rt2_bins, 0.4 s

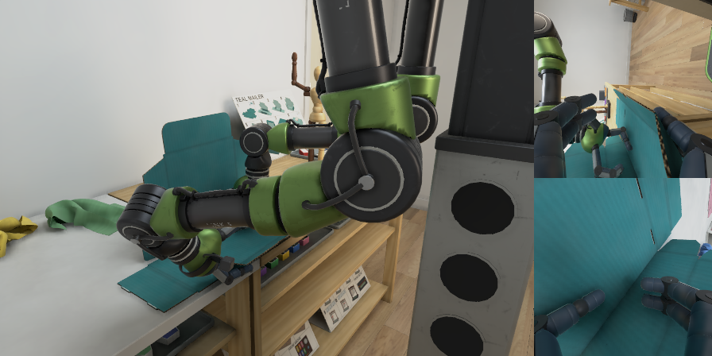R 434 -12 25, 32 59 -74, 34 66 67, 42, tips 0 -30 130, 12 29 131, -12 29 131. L 258 89 76, -19 -95 -26, 4 26 -97, 75, tips 0 49 144, 12 -43 145, -12 -43 145. Base. Camera -161 576 436, 58 -75 -32, -79 -61 -1

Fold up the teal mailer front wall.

0 128 128 128 128 128 128 135 128 129 127 128 128 128 128 128 128 160 116 141 153 123 127 121 128 125 128 128 128 128 128 128 128 128 128 128
